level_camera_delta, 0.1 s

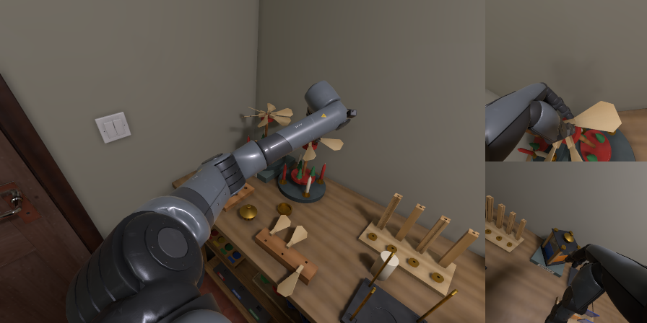R 554 324 0, 0 100 0, 81 0 59, 96, tips 17 -13 122, 29 106 123, 6 107 125, -18 107 121. L 273 392 695, 6 99 8, -30 10 -95, 0, tips 17 -34 124, 24 -54 125, 6 -45 64, -14 -43 56. Base. Head 54 36. Camera 1474, 0 59 81, 100 0 0

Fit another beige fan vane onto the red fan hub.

R500500500t500500500 L500501500500501501500t503490498i499510496m500500500r500500500 E500500
